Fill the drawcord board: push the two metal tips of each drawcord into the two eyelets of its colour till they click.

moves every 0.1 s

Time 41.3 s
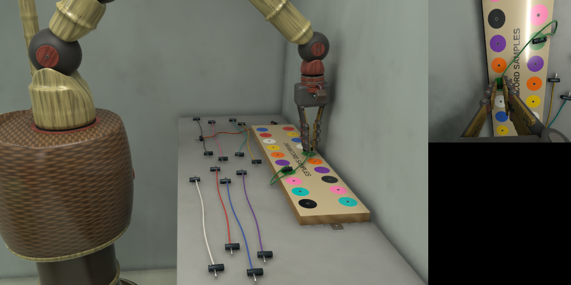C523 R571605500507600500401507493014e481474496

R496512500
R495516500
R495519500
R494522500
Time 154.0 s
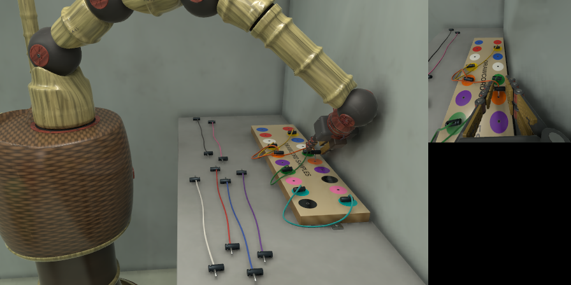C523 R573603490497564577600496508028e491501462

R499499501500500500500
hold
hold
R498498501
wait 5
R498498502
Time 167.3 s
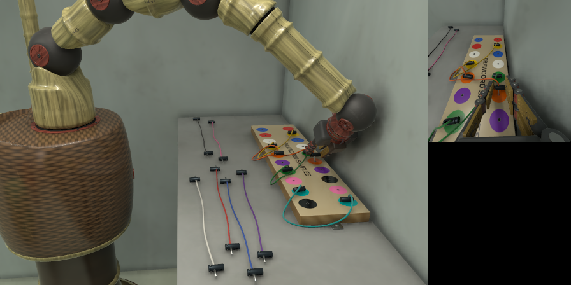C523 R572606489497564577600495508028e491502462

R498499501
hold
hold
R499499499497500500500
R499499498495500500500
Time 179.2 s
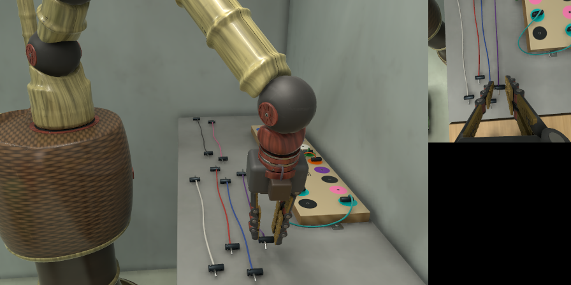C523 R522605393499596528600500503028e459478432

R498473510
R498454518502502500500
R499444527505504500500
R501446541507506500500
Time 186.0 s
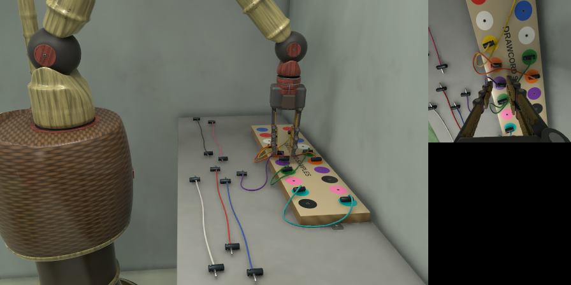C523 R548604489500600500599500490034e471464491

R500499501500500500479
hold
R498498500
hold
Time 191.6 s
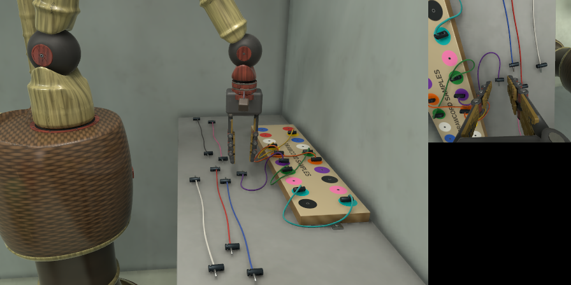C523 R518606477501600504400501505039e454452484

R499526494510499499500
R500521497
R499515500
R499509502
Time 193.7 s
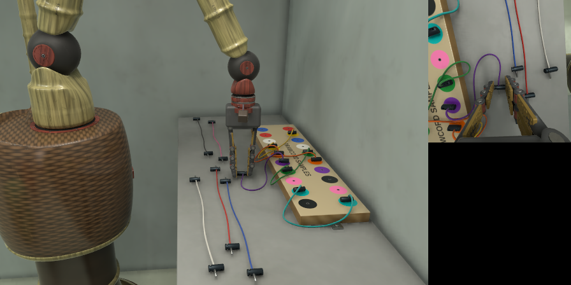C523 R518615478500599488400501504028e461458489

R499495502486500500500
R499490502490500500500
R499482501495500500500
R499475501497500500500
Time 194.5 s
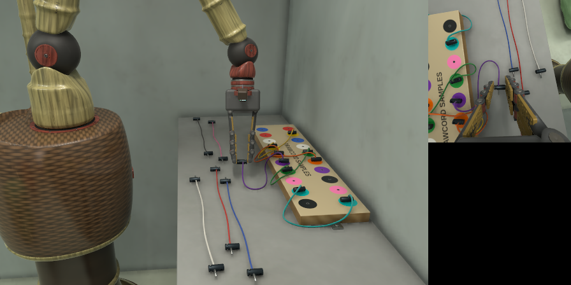C523 R518605478500596472400501504028e456455495

hold
R499498500
hold
R499492500
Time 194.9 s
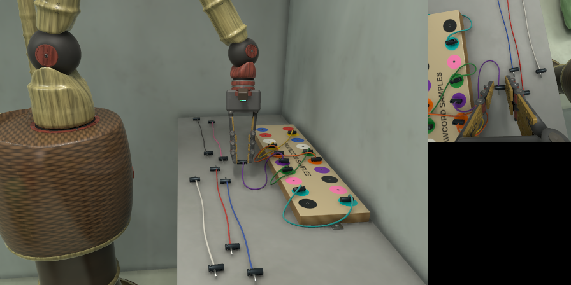C523 R518605478500596472400501504028e456455495

R499482500
R500464500500505500500
R499446501500514500500
R499434504500524500500
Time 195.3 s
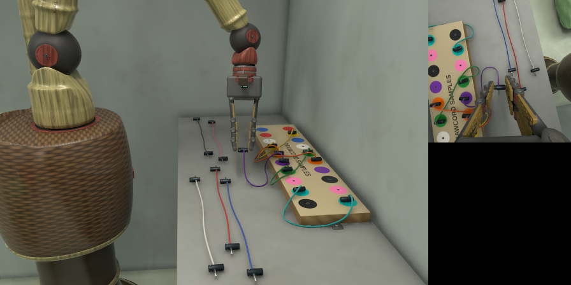C523 R519596478499596472400501508028e449449495

R498431510500530500500
R499439523500534500500
R500452539500536500500
R500470555500539500500
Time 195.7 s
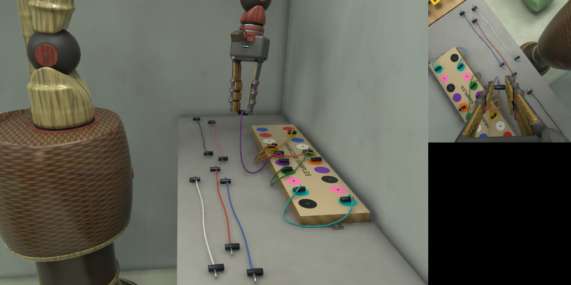C523 R518569487487596476415502553028e442442496

R500486566501542500500
R501499571501545500500
R502506571502547499500
R504512561502543499500
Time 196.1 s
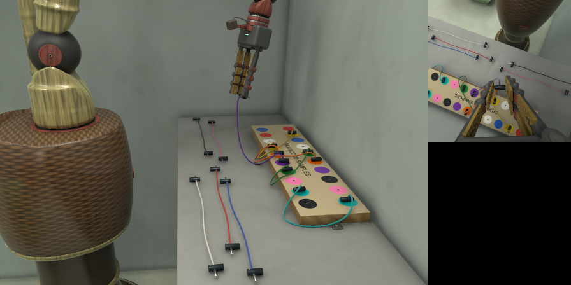C523 R520567514477597488460502592028e448445504

R505516545502535499500
R509521518502532499500
R512525488503533499500
R519527463503538499500
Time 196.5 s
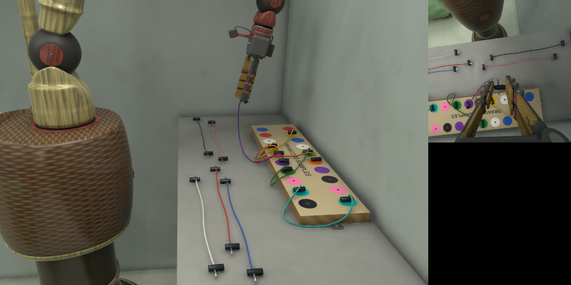C523 R523575524476597501507501600028e454450505

R525529450503543499500
R535530451505546503500
R546531460508546508500
R555530466513543513500
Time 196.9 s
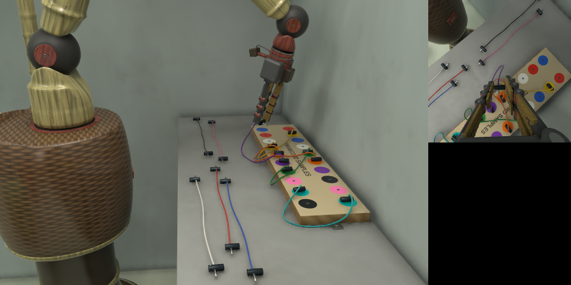C523 R537587505478595522563497578028e467460491

R556528468518539514500
R546523461521535512500
R529518450522532510500
R520513449521528507500
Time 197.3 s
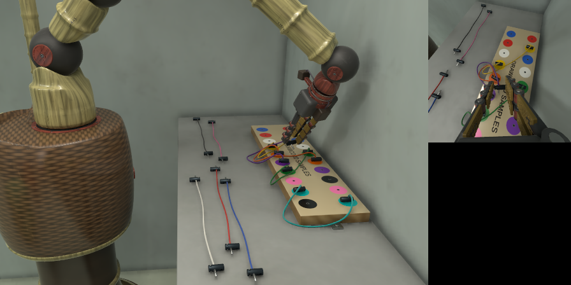C523 R556597489481580557593496537028e484482470

R522510458518524504500
R530509476513517502500
R534509491509511501500
R531506501506506500500
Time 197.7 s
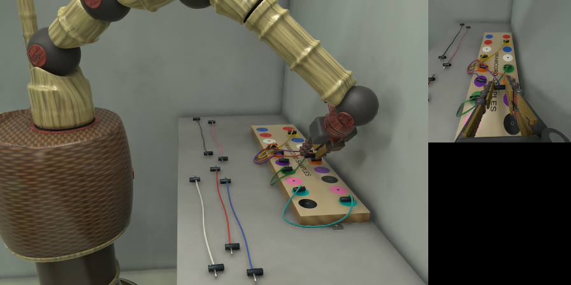C523 R567602476494566575599496511028e489498456

R522503503
R511500502
hold
R499498501
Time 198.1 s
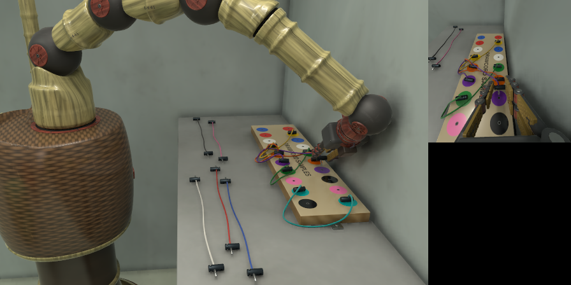C523 R573603477496564577600495509028e491504455

hold
hold
hold
hold
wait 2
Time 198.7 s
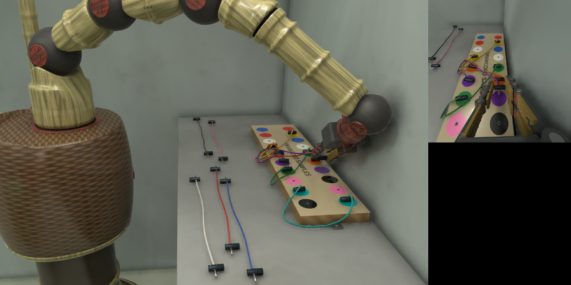C523 R573603477496564577600495509028e491504455

hold
R499499499
R498500496500501500500
R498501495
R498502496
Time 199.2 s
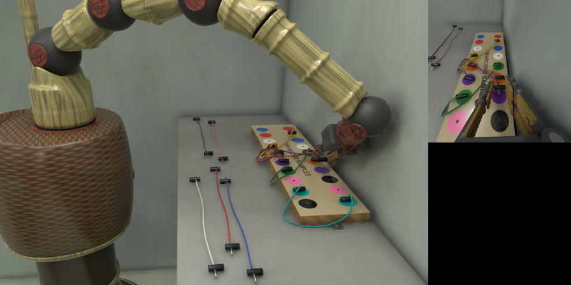C523 R573604475497564577600495508028e491504455

R499503499
R499503501
R499502502
R499502501
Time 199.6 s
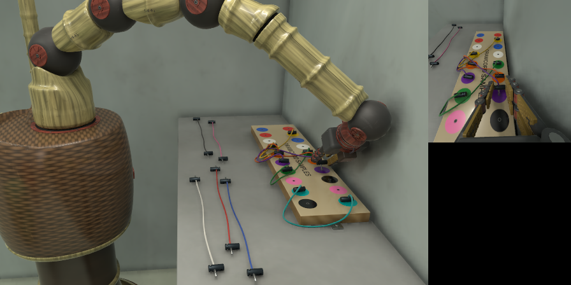C523 R573606475497564577600496508028e492506454

hold
hold
hold
R499499499497500499500
R499499498494500499500
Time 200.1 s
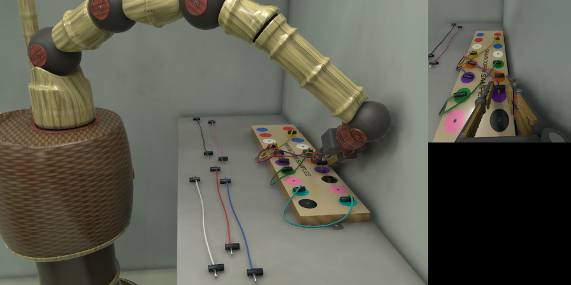C523 R573606475497565576600495508028e492506455

R499500497490500499500
R499500497486501499500
R499501498483501498497
R499500499480501498500
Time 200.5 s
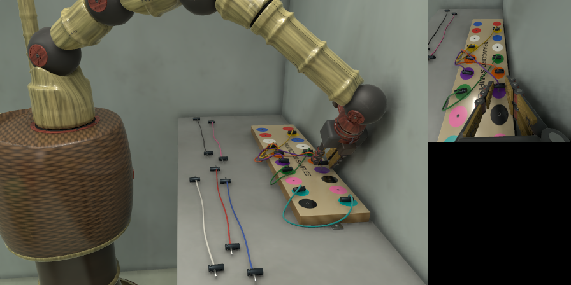C523 R574606474499576564600495508029e490498459

R499500500478501498500
R499500502476501498500
R498500502475501498500
R498501503475501498500
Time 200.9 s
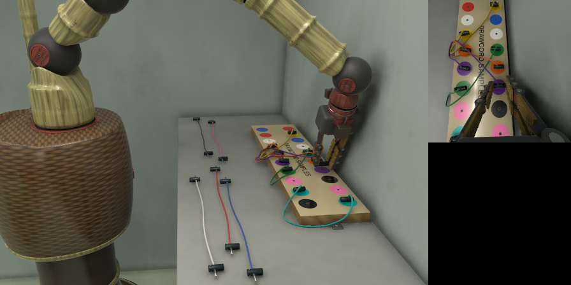C523 R574607474501593537600496507029e487486470

R498502502476501498500
R498503502478500498490
R498503501482500498490
R498504501487500498490
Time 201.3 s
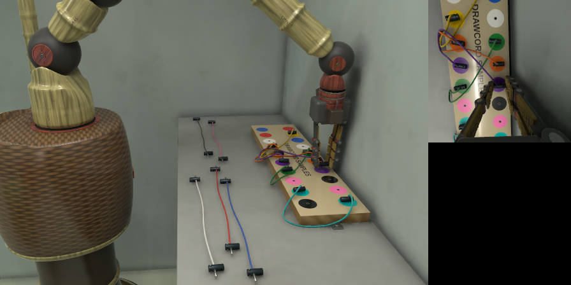C523 R574607475504600508600496508029e485480481

R498505500492501499500
R497506500
R497506501
R496505501
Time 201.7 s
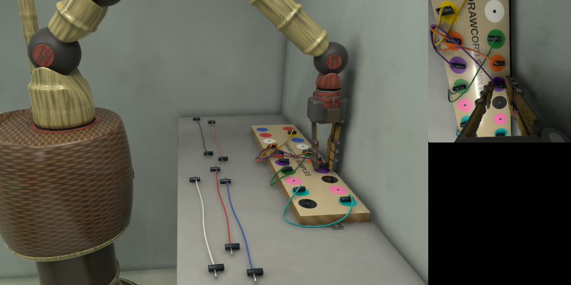C523 R574609475505600500600495507028e484479483

hold
hold
R497504501500500501500
hold
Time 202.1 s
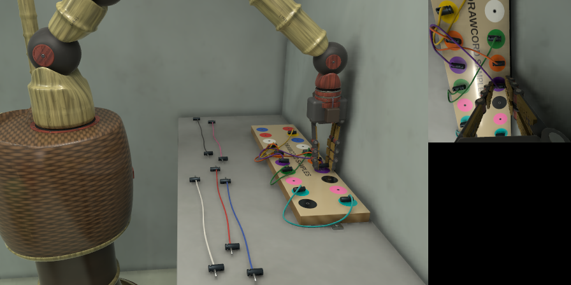C523 R574609475505600500600495507027e484479484

hold
hold
R497502501501500500510
R498500501501500500507
hold
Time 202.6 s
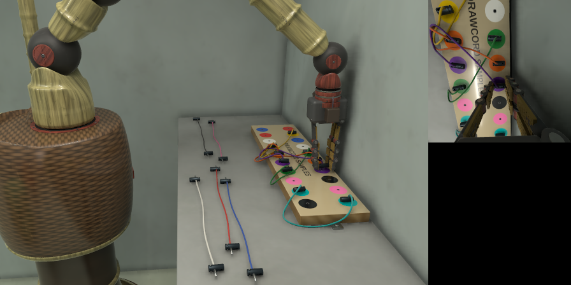C523 R574609475505600500600495508027e484479484

R498498501
R498490503500500501500
R497480505
R497481505
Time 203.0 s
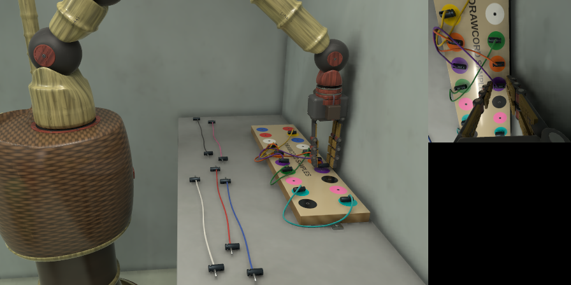C523 R574606476504600500600496508034e483477484

hold
hold
R500499500500500500479
hold
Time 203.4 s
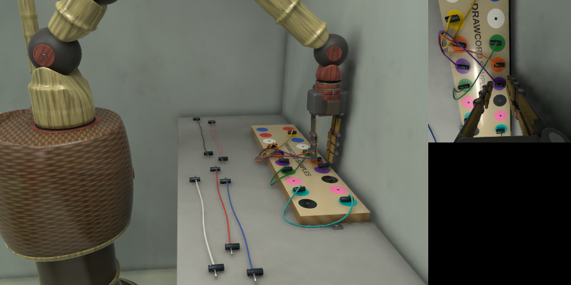C523 R573604477504600500600496508031e483476484

hold
hold
hold
R499499500
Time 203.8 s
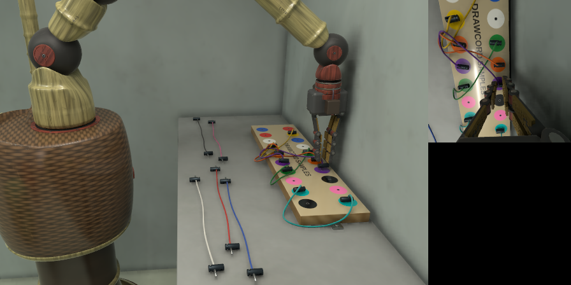C523 R573604477504600500600496508013e483476484

R499500500
R498504500
R497508500
R496511501
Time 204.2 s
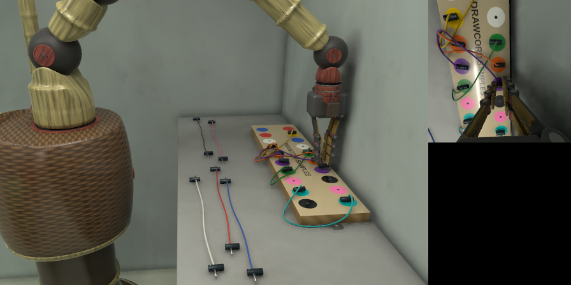C523 R573606476504600500600496508013e483477484

R495511501
R494515501
R493517501
hold
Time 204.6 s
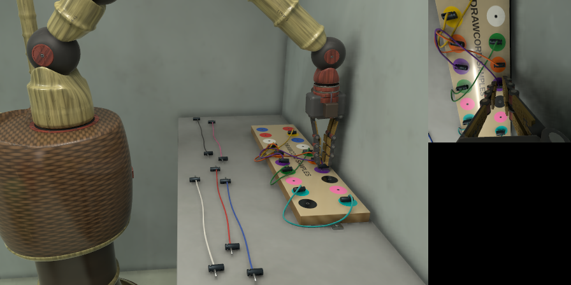C523 R573606476506600499600494508013e483477484

hold
R492520501
R490524501
hold
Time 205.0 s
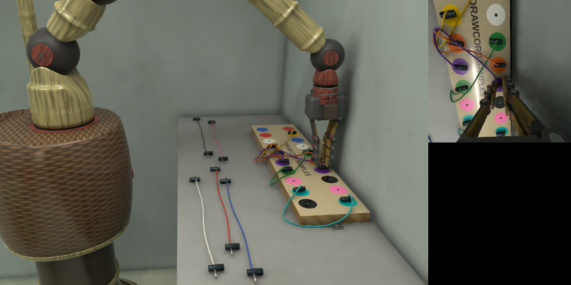C523 R573607476506600499600494508014e484478485

R490520502
hold
hold
R495509501
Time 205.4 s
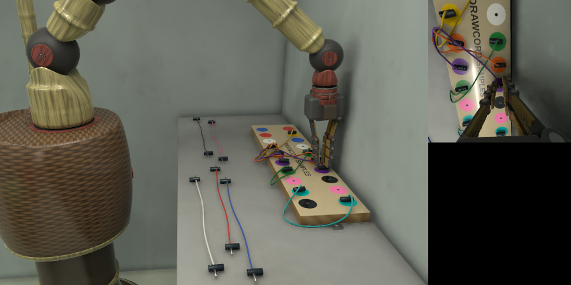C523 R573607476507600499599493508014e483478485

R498499501502500503526
R499490501
R495481503
R483470512500499500500
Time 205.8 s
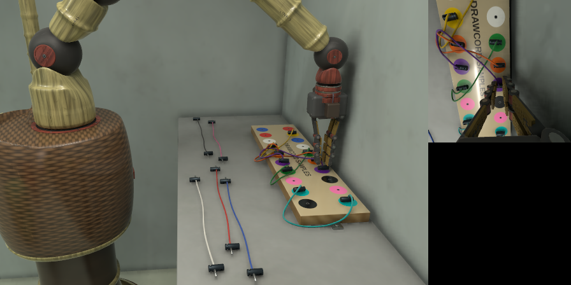C523 R573605477504600500600496508014e483476485

R469464524500496500500
R457467538500484500500
R452474546499471500500
R451483553498461500500
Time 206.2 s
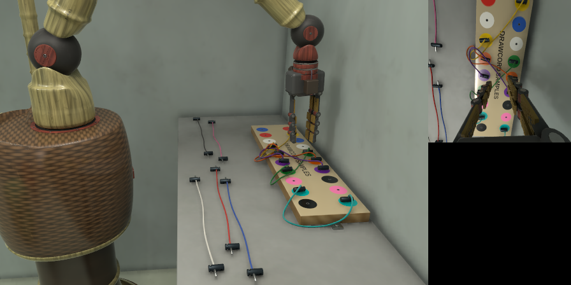C523 R558593490505600500596495528040e470462491

R454489557498456501500
R456493559498451502500
R459494559498448503500
R461496558499447503500
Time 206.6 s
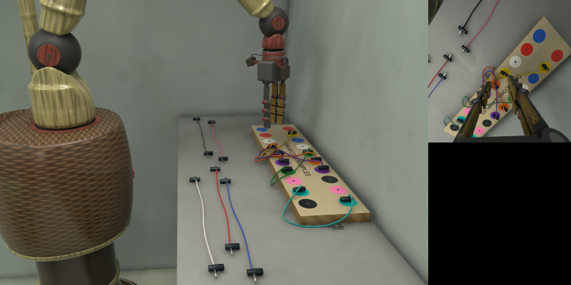C523 R541589513504600499560498580040e458453502

R463497556499446503500
R465498555500446502500
R468498554500446502500
R469499555500446502500
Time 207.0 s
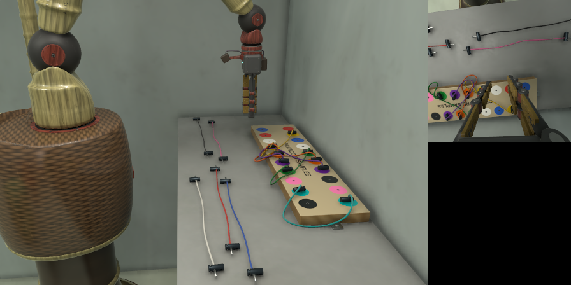C523 R528589536502600499490501600040e451450511

R469500555500446502500
R469500557500446501500
R469501558501446501500
R468503560501448501500
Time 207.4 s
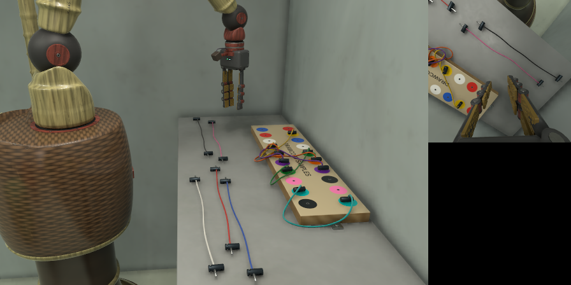C523 R516589559501600499425502567040e446450521

R468506560501451501500
R469511559501455500500
R471517555501461500500
R476523544501471501500
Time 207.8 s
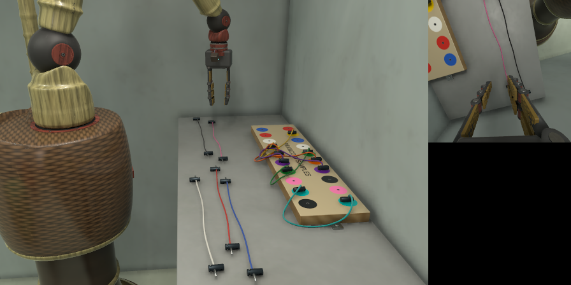C523 R504594583501600499401502510040e443454534

R482525532501481501500
R488521518501491500500
R493513510501497500500
R497504503
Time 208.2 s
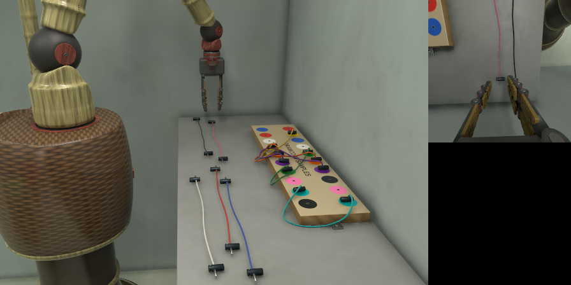C523 R499602592501600499400501493040e444459541

hold
R499499499
hold
hold
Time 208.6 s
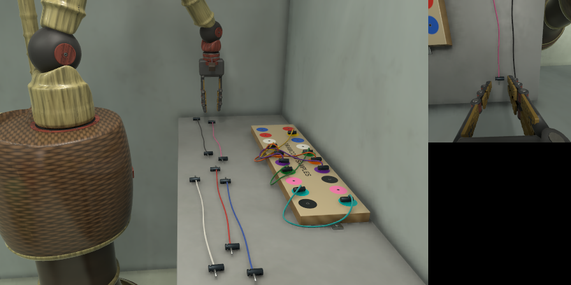C523 R498603593501600500400501493040e444459541

hold
R500498499
R501498498
hold
hold
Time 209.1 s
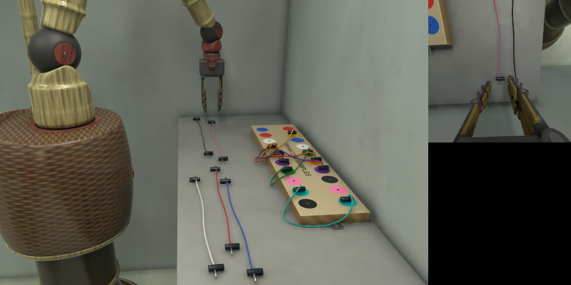C523 R499603593501600500400501493040e445459541

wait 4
R499510495500502500500
R498521492500503500500
R498526492500503500500
R500520497
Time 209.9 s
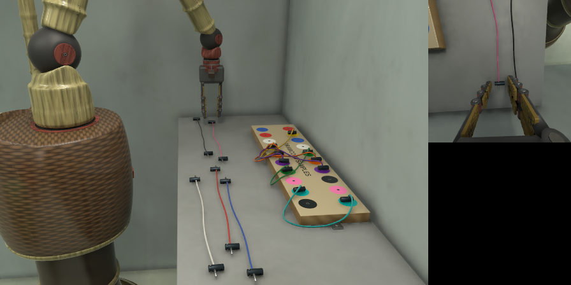C523 R498610591500600500400500496040e447462543

R500514499
R499509499
R499504499
hold
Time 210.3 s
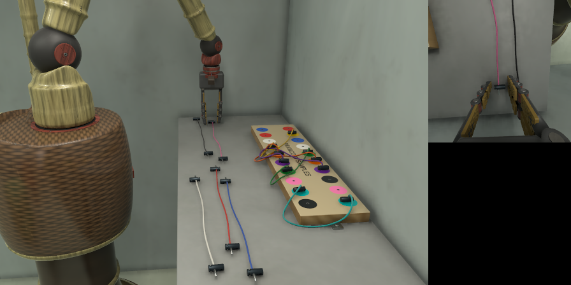C523 R498615591501600500400501496040e449465545

hold
R500498498501500500486
hold
R499498498500500500500
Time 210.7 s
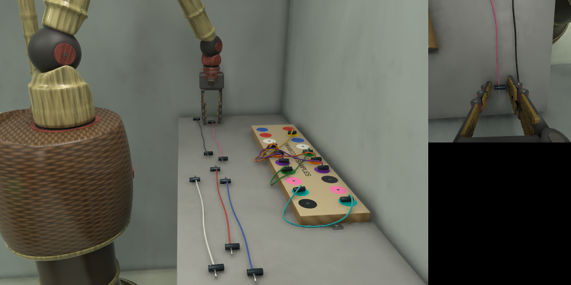C523 R498615591501600500400501496040e449465544

R499498499
hold
hold
R499498499499500500500
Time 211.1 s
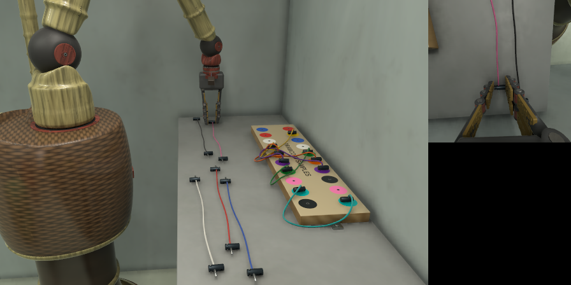C523 R498615591501600500400501496028e449465544

R499498500493500500500
R499498502487500499500
R500498503486500499500
R500497502489500499500
